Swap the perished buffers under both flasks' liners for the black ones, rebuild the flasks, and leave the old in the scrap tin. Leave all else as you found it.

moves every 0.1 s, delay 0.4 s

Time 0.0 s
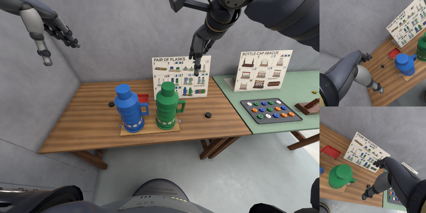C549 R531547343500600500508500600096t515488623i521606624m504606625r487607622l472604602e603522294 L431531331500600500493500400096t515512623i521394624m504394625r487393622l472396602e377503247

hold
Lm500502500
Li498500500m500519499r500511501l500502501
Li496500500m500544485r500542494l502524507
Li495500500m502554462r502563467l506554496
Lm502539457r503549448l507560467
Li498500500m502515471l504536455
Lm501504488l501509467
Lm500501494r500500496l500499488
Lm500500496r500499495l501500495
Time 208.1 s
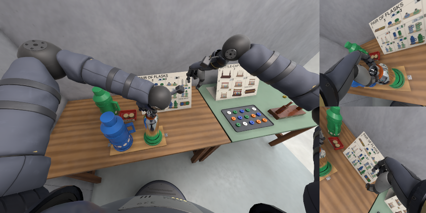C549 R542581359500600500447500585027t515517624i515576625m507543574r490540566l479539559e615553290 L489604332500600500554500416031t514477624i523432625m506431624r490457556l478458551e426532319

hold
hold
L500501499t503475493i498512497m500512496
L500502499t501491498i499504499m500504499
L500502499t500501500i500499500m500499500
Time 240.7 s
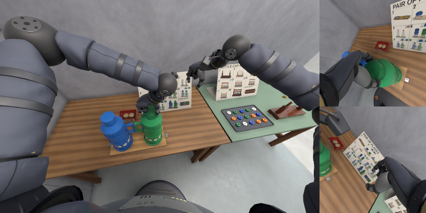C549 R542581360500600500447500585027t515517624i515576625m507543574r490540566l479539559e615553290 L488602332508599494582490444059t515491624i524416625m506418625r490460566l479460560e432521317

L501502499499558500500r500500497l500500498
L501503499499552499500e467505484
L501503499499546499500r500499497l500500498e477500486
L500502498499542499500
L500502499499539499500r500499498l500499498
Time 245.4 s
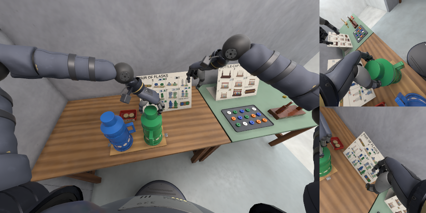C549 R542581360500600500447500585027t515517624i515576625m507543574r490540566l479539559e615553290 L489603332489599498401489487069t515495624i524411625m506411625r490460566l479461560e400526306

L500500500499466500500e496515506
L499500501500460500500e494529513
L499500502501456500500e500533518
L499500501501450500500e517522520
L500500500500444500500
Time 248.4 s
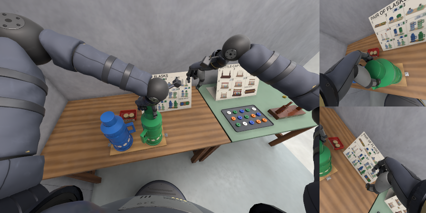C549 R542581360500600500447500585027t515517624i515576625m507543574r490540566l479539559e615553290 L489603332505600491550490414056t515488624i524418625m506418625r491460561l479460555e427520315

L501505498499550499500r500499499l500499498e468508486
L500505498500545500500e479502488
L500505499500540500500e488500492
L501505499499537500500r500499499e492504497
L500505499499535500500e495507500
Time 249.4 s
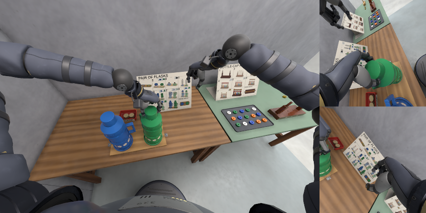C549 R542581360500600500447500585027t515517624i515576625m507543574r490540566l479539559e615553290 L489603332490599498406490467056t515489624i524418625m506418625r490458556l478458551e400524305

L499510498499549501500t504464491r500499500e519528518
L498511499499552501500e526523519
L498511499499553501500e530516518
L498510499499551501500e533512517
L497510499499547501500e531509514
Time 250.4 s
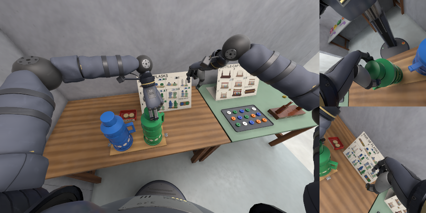C549 R542581360500600500447500585027t515517624i515576625m507543574r490540566l479539559e615553291 L489604332499599511477489597056t517490624i524419625m506420624r490457556l478458551e418542319

L497510502500528501500e516503504
L498510502500521501500e510502502
L498510502500512501500
hold
hold
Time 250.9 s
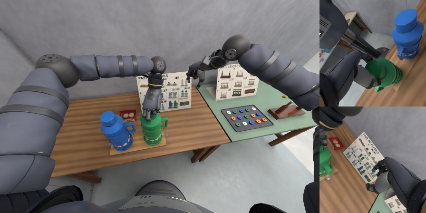C549 R542581360500600500447500585027t515517624i515576625m507543574r490540566l479539559e615553291 L489604332505599510536489593055t522490624i523419625m506421624r490457556l478458551e428541322

hold
hold
Rt500493500i500507500 L498508503t497479498i500510500m500508499
R499501502500499500500t500484500i500516500 Lt500498500i500501500m500501500
Rt500482500i500518500 L499506502t501501500i500499500m500499500
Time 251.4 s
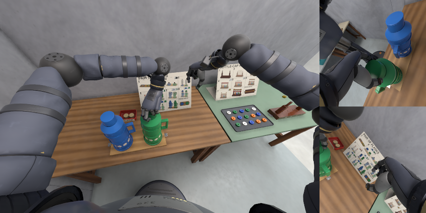C549 R542581360500600500447500585027t515517624i515576625m507543574r490540566l479539559e615553291 L489604332505599510545489589055t523490624i523419625m505422624r490457556l478458551e429541322

L499503502t501502500i500498500m500498500
L499499502t501503500i500497500m500497500
L499496501500499500500t499507500i500494500m501494500r500501502l500501501
L500492500500496500500t496512500i500485500m501484501l500502504
L500487499500492500500t494514500i500486501m501479500r500502506l500501503
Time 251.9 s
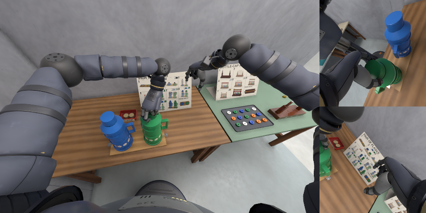C549 R542581359500600500446500584054t515500625i515595626m507543574r490540566l479539559e615553290 L489605332505599509546490588060t523492624i523416625m505419624r490457556l478458551e430541321

L500481499500486500500t494509500i501491500m501487500r500501504l501501505
L500476499500482500500t496503500m500496500
L497474498500480500500m500501500r500500502l500500503e488486495
L494473495500481500500l500500502e482484492
L486475487500485500500r500500502l500500502e475486490
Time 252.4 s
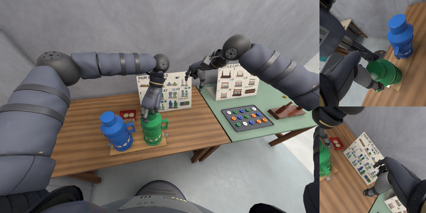C549 R542581359500600500446500584056t515498624i515595626m507543574r490540566l479539559e615553290 L488600332504599510538490592093t518507624i523399626m506399625r490459561l478460554e429540321

L478477480500490500500r500500502e468489487
L469478474r500500502e463490483
L466480471e461491480
L471484475499500500500r500501501e468494482
L479489482e479496487
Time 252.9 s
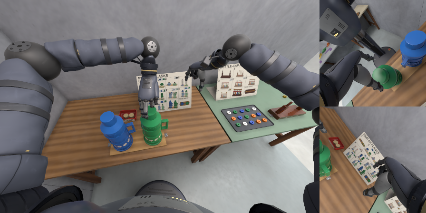C549 R541581359500600500446500584056t515498624i515596626m507543574r490540566l479539559e615553290 L484586328500599511506489599092t516508624i523403627m506399625r490459564l478460559e420533317

L490495491499500500500
L498499498
L500501500
hold
hold
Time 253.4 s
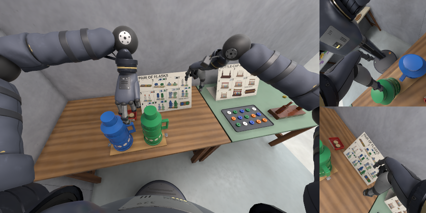C549 R542581360500600500446500584056t515498624i515596626m507543574r490540566l479539559e615553290 L470577316501599511504489599092t516508624i523403627m506399625r490460566l478460559e403529309

hold
hold
hold
hold
hold
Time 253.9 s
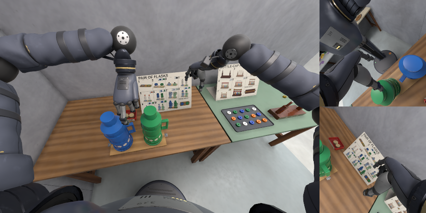C549 R542581359500600500446500584056t515498624i515596626m507543574r490540566l479539559e615553290 L469578316501599510504490599092t516508624i523403627m506399625r490460566l478460559e402529308

hold
hold
hold
hold
hold
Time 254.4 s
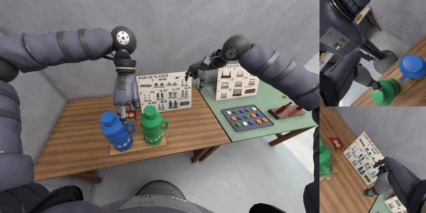C549 R542581359500600500446500584056t515498624i515596626m507543574r490540566l479539559e615553290 L469578316501599510504490599092t516508624i523403627m506399625r490460566l478460559e402529308

hold
hold
hold
hold
hold
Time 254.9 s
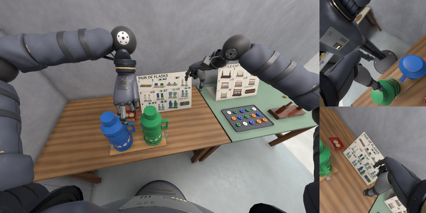C549 R542581359500600500446500584056t515498624i515596626m507543574r490540566l479539559e615553290 L469578316501599510504490599092t516508624i523403627m506399625r490460566l478460559e402529308

done
